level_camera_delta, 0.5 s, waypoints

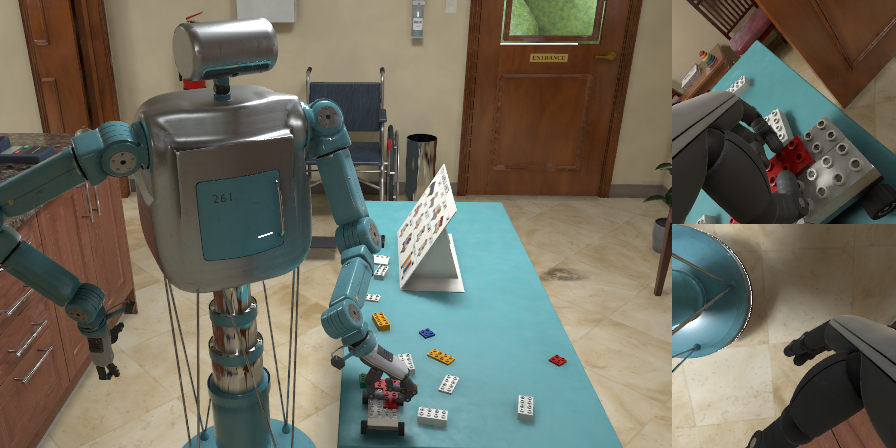R -546 941 1376, 3 55 83, -9 83 -55, 96, tips 15 -12 123, 21 106 124, 4 106 125. L 113 936 1166, 1 100 -1, -99 1 11, 12, tips 16 -30 103, 17 -69 108, 6 -44 69. Base. Camera 1707, 0 40 92, 100 0 0

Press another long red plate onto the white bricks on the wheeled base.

R501500500t500500500i500500500m500500500 L500508503501500500504t500503501i500497500m500500498 B500500500
